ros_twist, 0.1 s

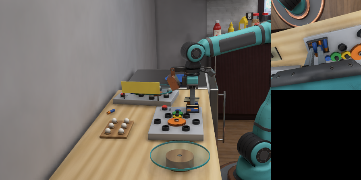R 344 165 930, 0 0 -100, -14 99 0, 12. Camera 142 1534 1392, 31 -91 -28, -95 -31 -6

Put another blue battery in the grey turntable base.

twist: {linear: {x: 0.000, y: 0.000, z: -0.020}, angular: {x: 0.00, y: 0.00, z: 0.00}}
gripper: {position: 0.000}
